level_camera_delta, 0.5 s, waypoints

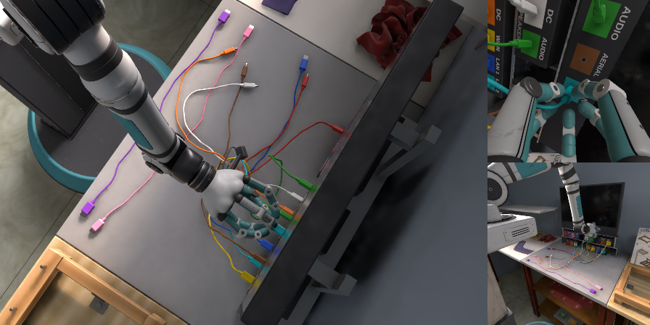R 54 1044 113, 80 34 -50, -8 -76 -65, 28, tips 0 -23 146, 19 -6 145, 13 18 145, -12 17 145, -23 -7 145. Base. Camera 1274, 1 98 22, 100 -1 0

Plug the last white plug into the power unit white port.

R463454528514499524515t500494501i509497502m505506501r495508501l495499502 B500500500
